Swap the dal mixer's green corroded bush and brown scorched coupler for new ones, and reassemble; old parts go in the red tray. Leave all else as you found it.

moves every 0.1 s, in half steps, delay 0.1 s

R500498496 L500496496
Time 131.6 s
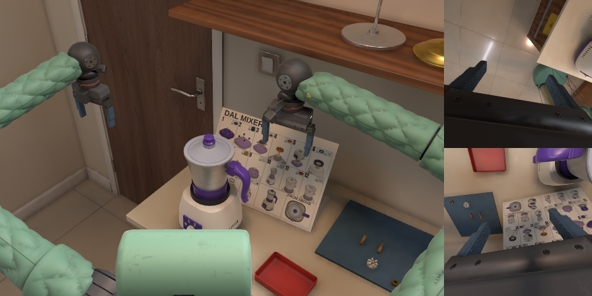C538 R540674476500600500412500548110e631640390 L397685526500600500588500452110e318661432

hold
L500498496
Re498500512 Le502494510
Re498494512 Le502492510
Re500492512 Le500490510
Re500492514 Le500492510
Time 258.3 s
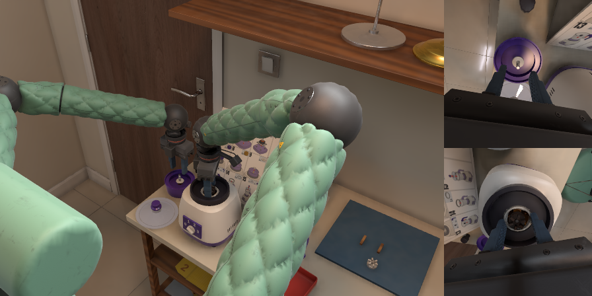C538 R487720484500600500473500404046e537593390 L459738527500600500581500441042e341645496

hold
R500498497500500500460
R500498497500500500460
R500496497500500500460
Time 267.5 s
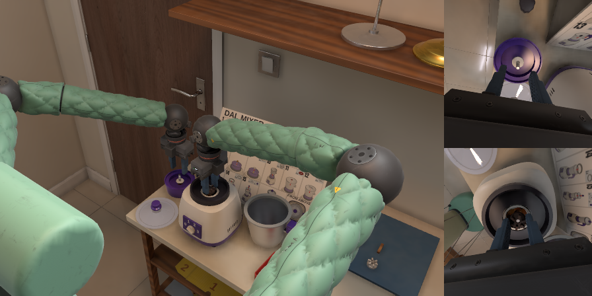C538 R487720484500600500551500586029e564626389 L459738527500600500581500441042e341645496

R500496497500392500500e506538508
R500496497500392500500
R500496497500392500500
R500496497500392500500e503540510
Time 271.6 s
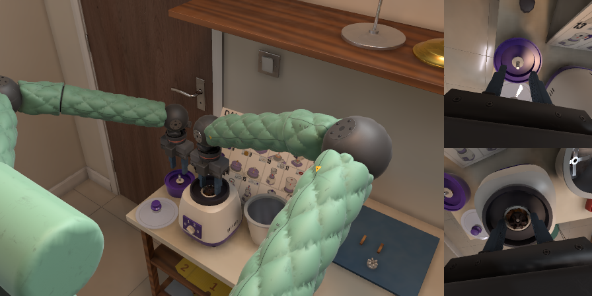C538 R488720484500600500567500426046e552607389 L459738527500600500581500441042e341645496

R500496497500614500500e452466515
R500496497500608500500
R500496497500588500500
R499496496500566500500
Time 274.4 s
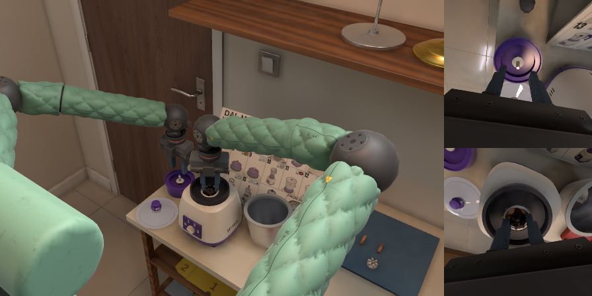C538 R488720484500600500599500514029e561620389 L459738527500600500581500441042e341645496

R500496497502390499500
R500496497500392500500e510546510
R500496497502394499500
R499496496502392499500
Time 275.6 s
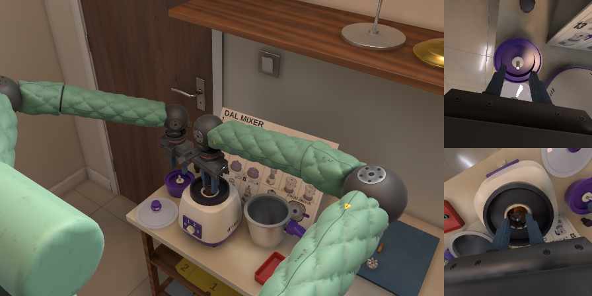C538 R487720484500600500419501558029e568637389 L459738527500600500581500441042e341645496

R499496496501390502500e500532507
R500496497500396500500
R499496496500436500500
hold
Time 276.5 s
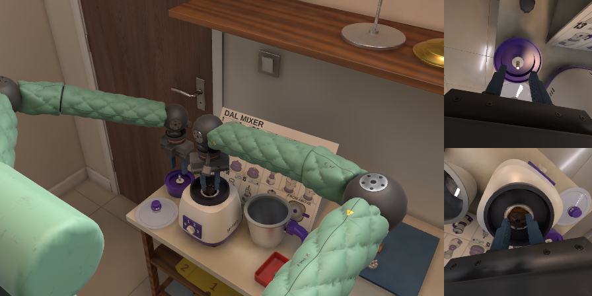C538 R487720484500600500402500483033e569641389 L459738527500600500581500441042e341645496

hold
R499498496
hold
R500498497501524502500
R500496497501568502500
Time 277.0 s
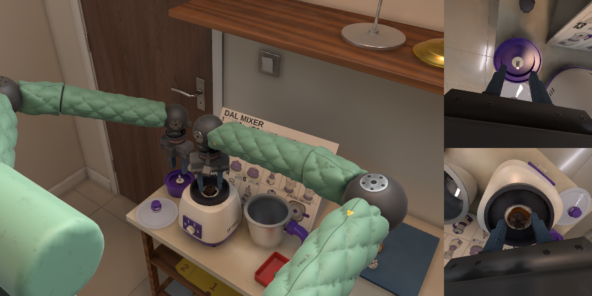C538 R487720484500600500401500485046e569641389 L459738527500600500581500441042e341645496

R500496497500602500500e489488508
R499496496500612500500
R498496497500610500500
R500498497500614500500e485490510
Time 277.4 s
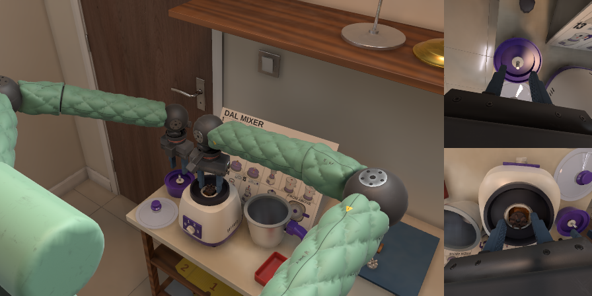C538 R487720484500600500422500562046e568637389 L459738527500600500581500441042e341645496

R500496497500612500500
R500496497501614502500
R500496497501614502500e486484508
R502496496500616500500
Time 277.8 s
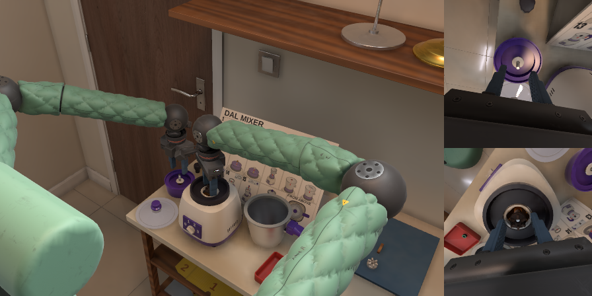C538 R487720484500600500482500598046e566631389 L459738527500600500581500441042e341645496

R500496497500614500500
R499496496500612500500
R499498496500610500500e481482511
R500496497500610500500
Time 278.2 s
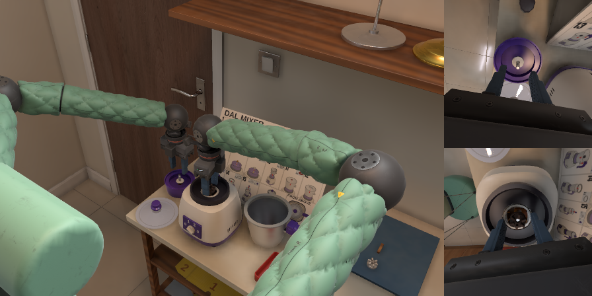C538 R488720484500600500561500579046e563625389 L459738527500600500581500441042e341645496

R499496498501614502500
R500498497500614500500e475478510
R500496497500612500500
R500494497500614500500
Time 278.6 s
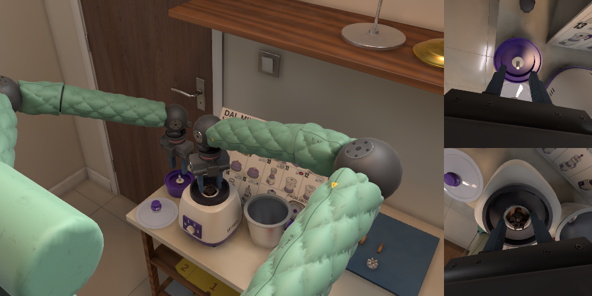C538 R488720484500600500600500509046e559617389 L459738527500600500581500441042e341645496

R499496496500612500500e469474512
R499496496500614500500
R500496497500614500500
R500496497500614500500
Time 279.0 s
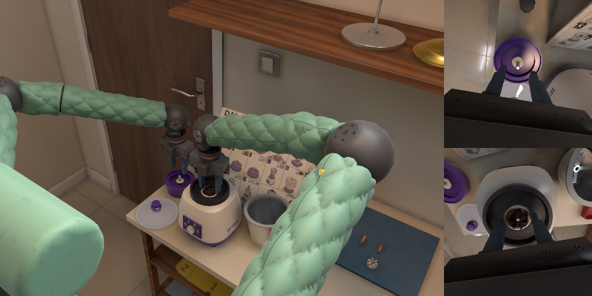C538 R487720484500600500574500433046e553608389 L459738527500600500581500441042e341645496

R500498497500612500500
R500496497500612500500e453468516
R500496497500602500500
R499496496500578500500
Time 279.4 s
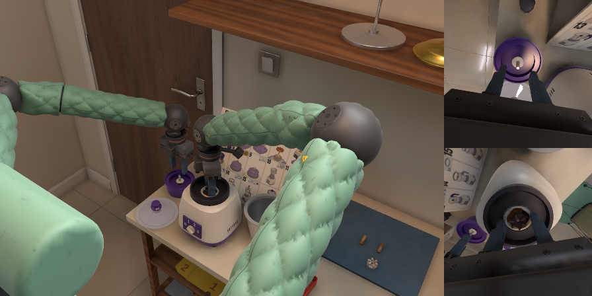C538 R487720484500600500501500400046e545598390 L459738527500600500581500441042e341645496

R499498496500550500500
R502496496500522500500
hold
R500498497500500500500
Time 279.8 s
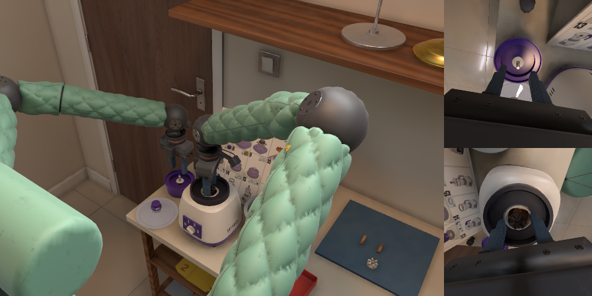C538 R488719484500600500471500404046e542596390 L459738527500600500581500441042e341645496

R499498498500500500460
R498496497500500500460
R499496496500500500460
R500496497500500500470
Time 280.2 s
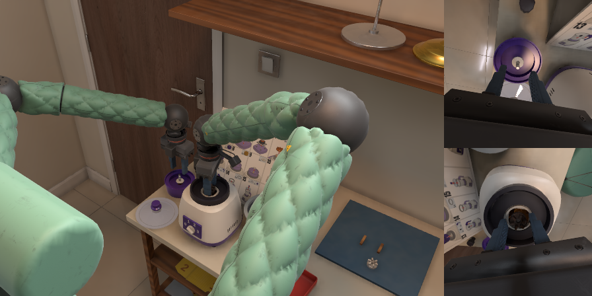C538 R487720484500600500471500404029e542596390 L459738527500600500581500441042e341645496

hold
hold
R499496496502476499500
R499496496502434499500
R500496497500404500500
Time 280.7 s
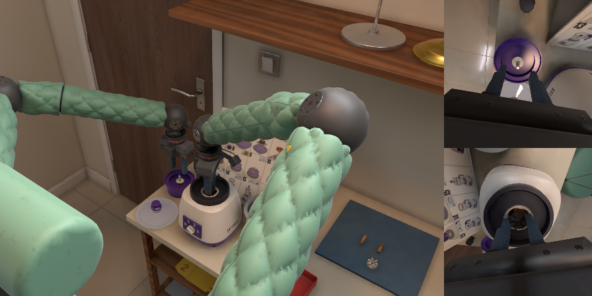C538 R487720484500600500484500401029e544598390 L459738527500600500581500441042e341645496

R502496496500392500500
R500496497501390502500
R500496497500390500500
R500496497500390500500e527558510
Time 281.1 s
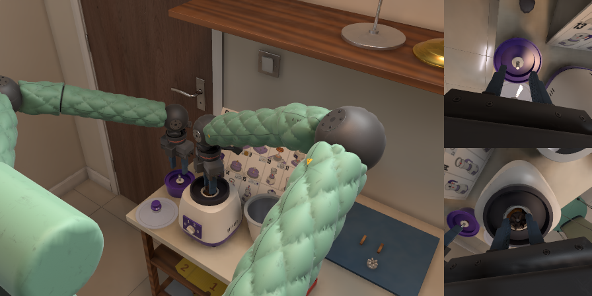C538 R487720484500600500558500418029e553609389 L459738527500600500581500441042e341645496

R500496497501392502500
R500496497502392499500
R500496497500392500500
R500496497500392500500e517552510
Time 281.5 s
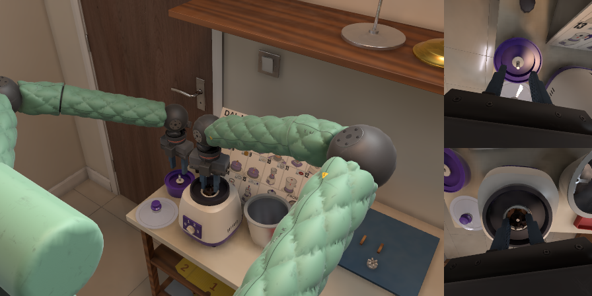C538 R487720484500600500599500484029e559617389 L459738527500600500581500441042e341645496

R500496497500390500500
R499496496500392500500
R500496497500390500500e511546509
R500496497500390500500
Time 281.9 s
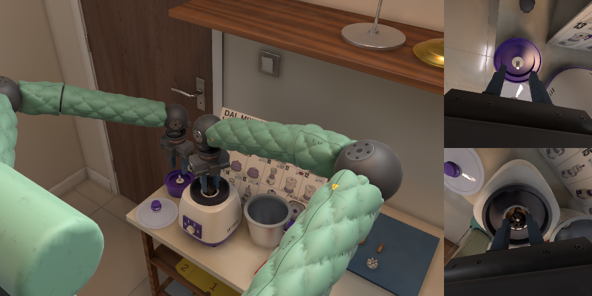C538 R487720484500600500580500559029e563625389 L459738527500600500581500441042e341645496

R499496496500392500500
R499496496500390500500e507544510
R499496496500394500500
R499496496500394500500
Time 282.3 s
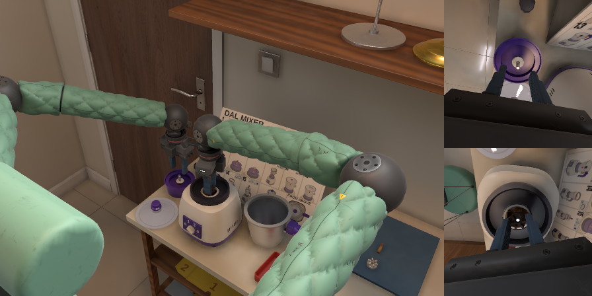C538 R487720484500600500514500599029e566631389 L459738527500600500581500441042e341645496

R500496497500390500500e501534509
R500496497500390500500
R499496496500392500500
R499494496500392500500
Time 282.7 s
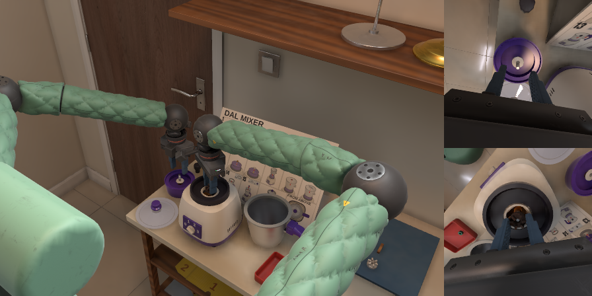C538 R487719484500600500438500579029e568636389 L459738527500600500581500441042e341645496

R499494496500392500500e500528507
R500492497500394500500
R500492497502392499500
R500494497500414500500
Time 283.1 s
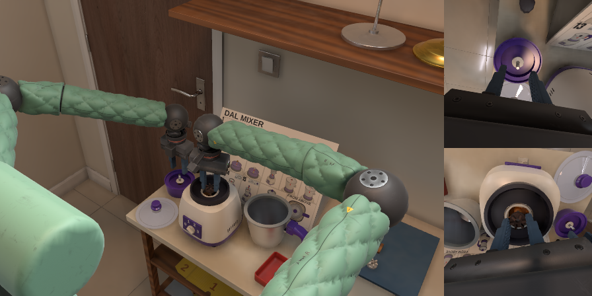C538 R488719484500600500401500512029e569640388 L459738527500600500581500441042e341645496

R499498496500456500500
hold
hold
R500496497500500500500
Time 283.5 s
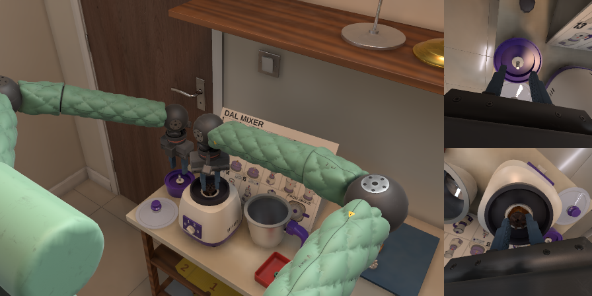C538 R487719484500600500401500483029e569642389 L459738527500600500581500441042e341645496

hold
hold
R500482497
R501468494
R510456486
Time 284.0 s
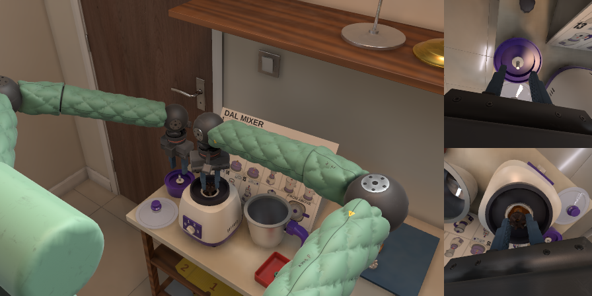C538 R488716484500600500401500483029e570640388 L459738527500600500581500441042e341645496

R523456474e511484485
R547470452e534488461
R566492434e553502443
R577512423e560516435
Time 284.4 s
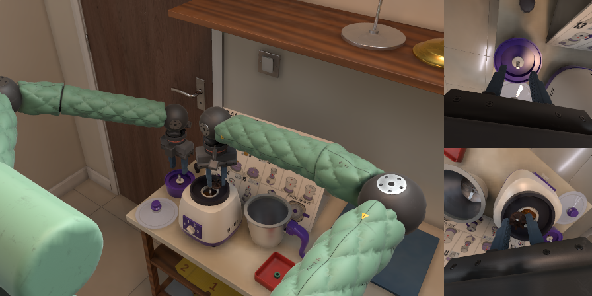C538 R496710475500600501401500483029e578636378 L459738527500600500581500441042e341645496

R579524421e561522430
R576534421e556526431
R573538423e552530431
R571542425e549528428
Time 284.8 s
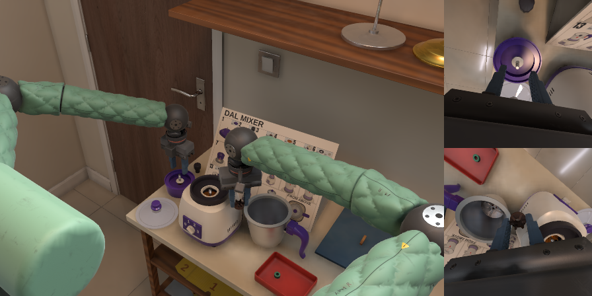C538 R513717459500600500401500483029e591639361 L459738527500600500581500441042e341645496

R571544425
R571546427
R571550427
R571554427
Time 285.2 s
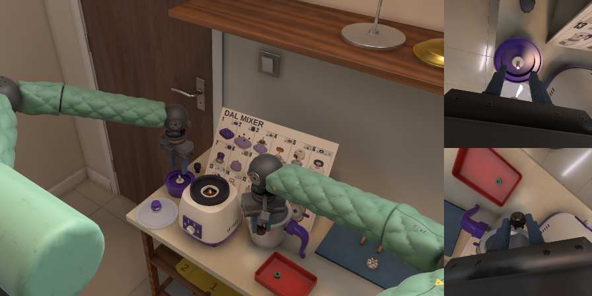C538 R528728444500600500401500483029e601646343 L459738527500600500581500441042e341645496

R569554428e529530430
R568556430
R562554436
R551548447
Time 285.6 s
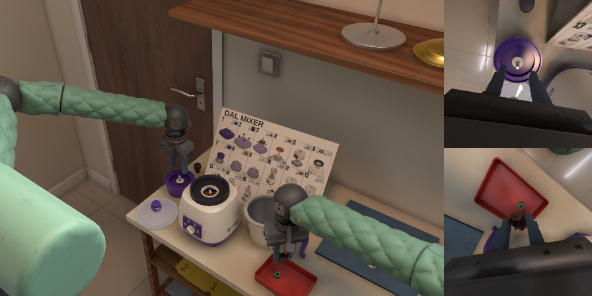C538 R544742428500600500401500483029e607652326 L459738527500600500581500441042e341646496

R538534461
R521518478
R511508487
hold
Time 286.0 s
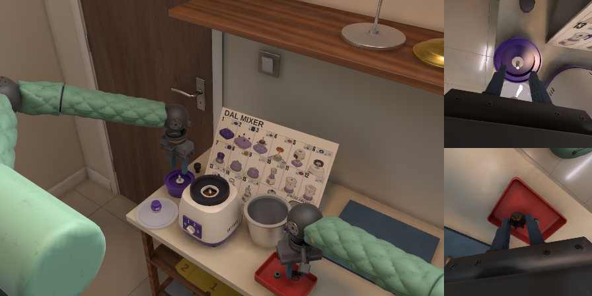C538 R548746424500600500401500483029e609655319 L459738527500600500581500441042e341646496

R502498496
hold
hold
R499510498
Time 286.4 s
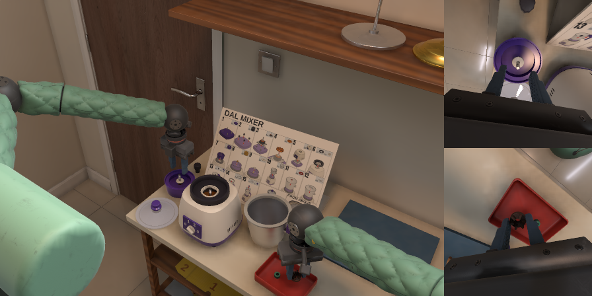C538 R548746424500600500401500483029e609655319 L459738527500600500581500441042e341646496

R499524498
R499536498e497518520
R500540497
R499532498
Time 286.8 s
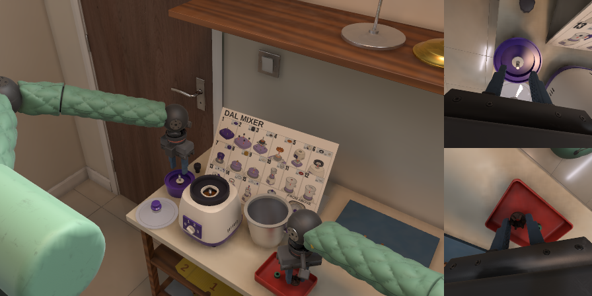C538 R548753424500600500401500483029e609658320 L459738527500600500581500441042e341646496

R498524497
R499514496
R500510497
R500504497
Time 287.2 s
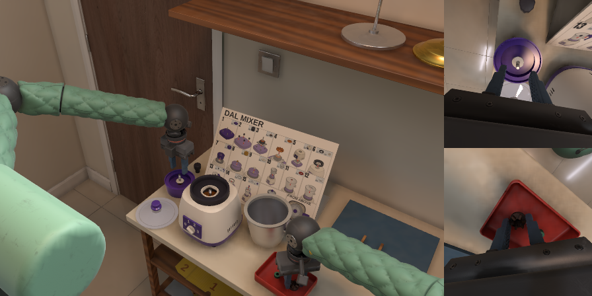C538 R548757424500600500401500483029e609660321 L459738527500600500581500441042e341646496

hold
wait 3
R500498497500500500512
hold
hold
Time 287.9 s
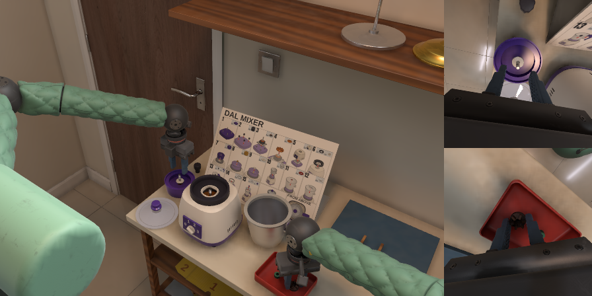C538 R548757424500600500401500483030e609660321 L459738527500600500581500441042e341646496

hold
hold
hold
R500484497
R500470497
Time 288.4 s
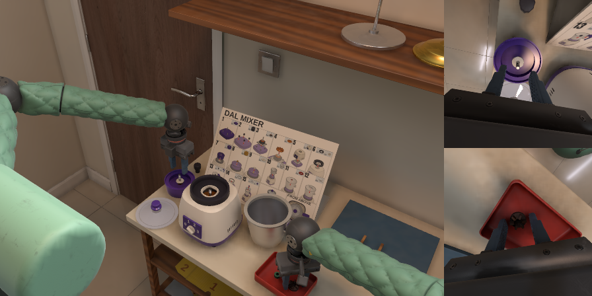C538 R548756424500600500401500483041e609660321 L459738527500600500581500441042e341646496

R503448498
R510436500502502499500
R533442508500508500500e499476496
R563464516500512500505e501484492
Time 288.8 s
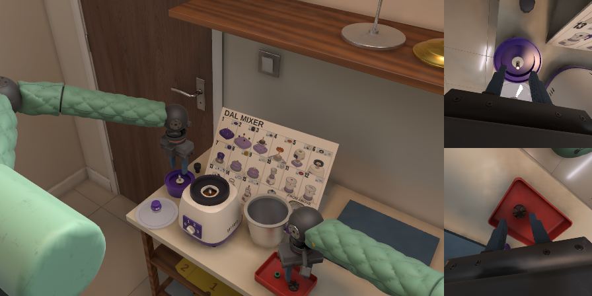C538 R550746425500600500401500485041e609655318 L459738527500600500581500441042e341646496

R591484524500518500500
R602500526500520500500
R606510528500524500500
R610510530502526499500
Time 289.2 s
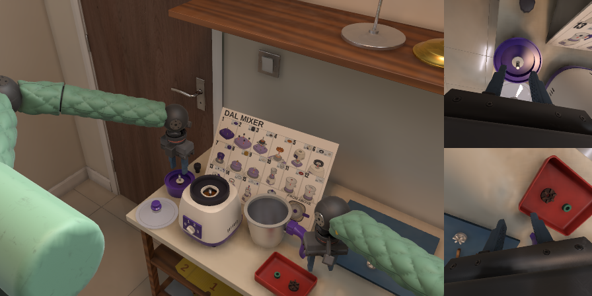C538 R571745431500600500400500500046e610655315 L459738527500600500581500441042e341645496

R607510529502524499500e497512517
R606508528502524499500e496510522
R604506529500522500500e496514525
R600504527500520500500
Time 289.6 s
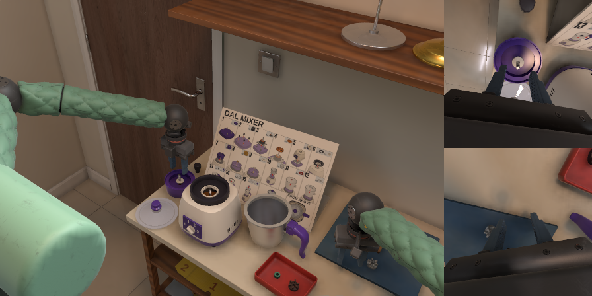C538 R594747438500600500402500517046e610656316 L459738527500600500581500441042e341646495

R581504521502514499500
R559500514502508499500
R535498507502504499500
R517496503
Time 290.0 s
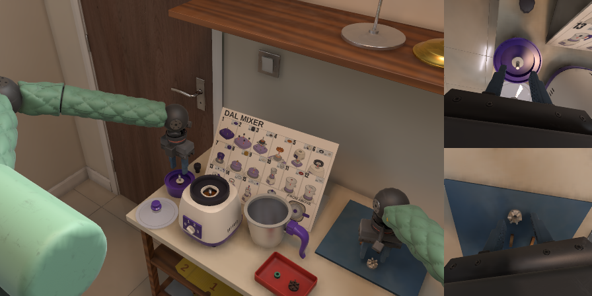C538 R608748442500600500403500525046e610658318 L459738527500600500581500441042e340646495

hold
R502498499
hold
R500498497
R500498497
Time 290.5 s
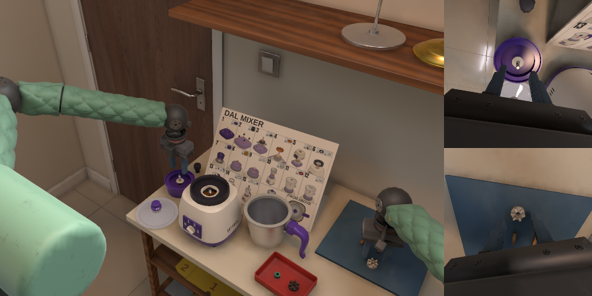C538 R608748442500600500403500525046e610658318 L459738527500600500581500441042e340646495

R500506497500502500500
R499516496
R499520496
R500518497
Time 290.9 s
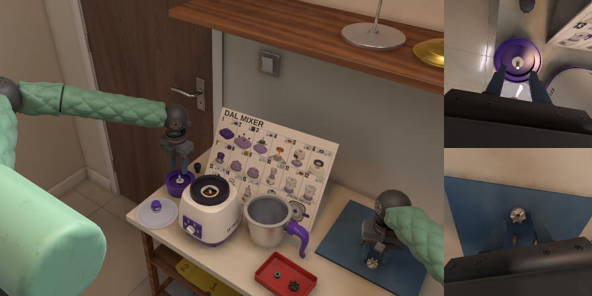C538 R608752442500600500403500526046e610660319 L459738527500600500581500441042e340646495

R500518497
R499518498
R499512498
R499506498
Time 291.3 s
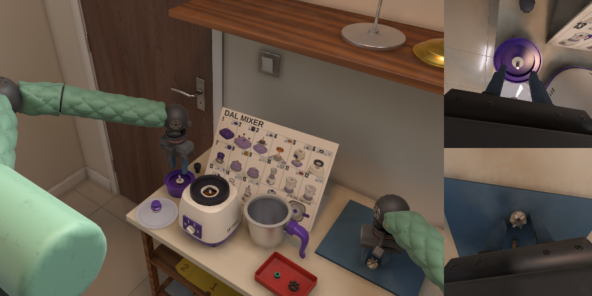C538 R608756442500600500403500526046e609662319 L459738527500600500581500441042e340646495

R500502497
hold
R500496497500500500460
R499496498500500500460
R499498498500500500460
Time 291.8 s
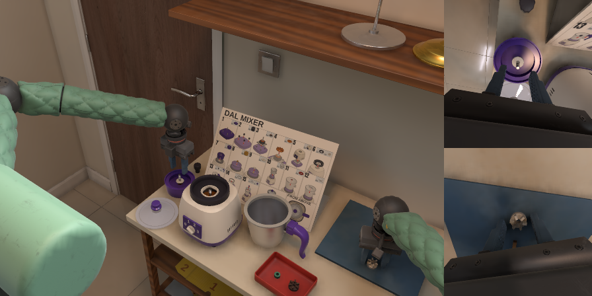C538 R608756442500600500403500526046e609662320 L459738527500600500581500441042e340646495

hold
hold
R500496497500500500460
R499496496500500500490
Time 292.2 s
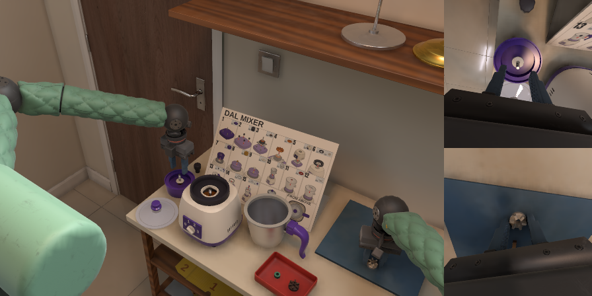C538 R608756442500600500403500526029e609662320 L459738527500600500581500441042e340646495

R500496497500500500490
R500498497500500500490
hold
hold
hold
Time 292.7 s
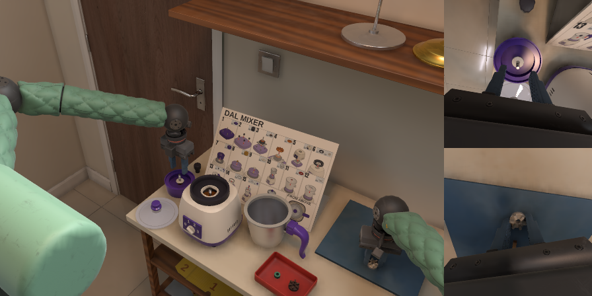C538 R608756442500600500403500526028e609662320 L459738527500600500581500441042e340646495

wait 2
R500484497e496494515
R496470498 Le519496506
R482452503500498500500
R464442508500496500500
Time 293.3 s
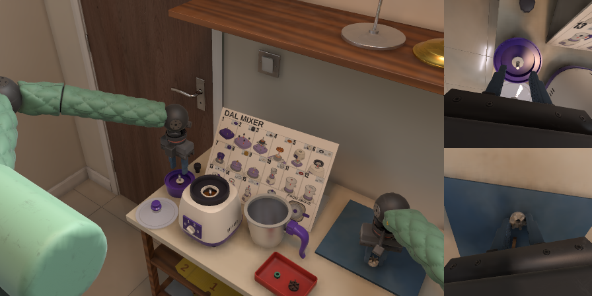C538 R606749443500600500403500525028e609658320 L459737527500600500581500441042e341645495

R441440517500492500500
R421442524500490500500
R409444531500490500500
R409450531500490500500
